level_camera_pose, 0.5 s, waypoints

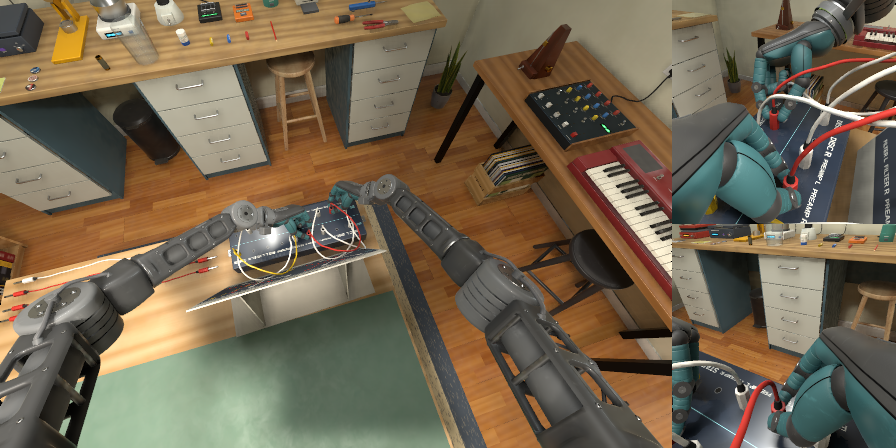R -11 761 411, -50 82 -27, -47 1 88, 1, tips 16 36 124, 16 58 125, 7 45 62, -11 44 55. L -85 766 327, 47 83 -31, -54 0 -84, 1, tips 16 -34 124, 16 -56 126, 7 -45 62, -10 -43 56. Base. Head 0 65. Camera 837, 0 91 42, 100 0 0
R497690353450582473453501588001t500500500i500500500m500500500r500500500 L479692332547583469446500416001t500500500i500500500m500500500r500500500 B500500500 E500500

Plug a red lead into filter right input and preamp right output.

R497690353450582473453501588000t501516495i502486495r500499500 L479691332547583470446500416001t504466483i507534481m500500501r500501501 E501500
